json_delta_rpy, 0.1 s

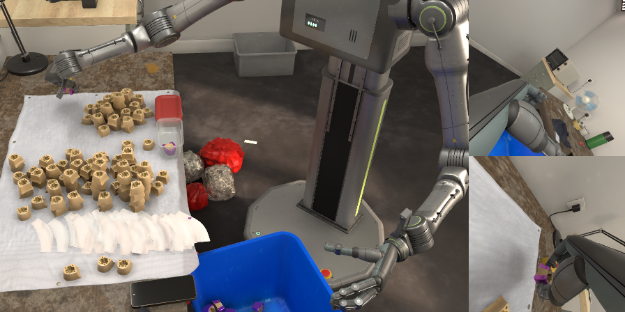R 476 -841 820, -57 -16 -81, 26 -97 1, 18, tips 18 30 148, 18 81 149, 8 52 81, -11 49 72, -25 48 65. L 655 359 914, 61 -78 -8, -78 -62 9, 114, tips 18 13 147, 25 -124 148, 5 -124 149, -15 -125 145, -33 -123 122. Camera 1425 634 1915, -61 -46 -65, -62 78 3

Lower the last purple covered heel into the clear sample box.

{"right": {"position": {"x": 0.6, "y": 0.1, "z": 2.6}, "grip": 0.03, "middle": {"middle_x": 0.0, "middle_y": 0.1, "middle_z": -1.1}, "ring": {"ring_x": -0.5, "ring_y": 0.5, "ring_z": -2.0}, "little": {"little_x": -0.2, "little_y": 1.0, "little_z": -1.4}}}
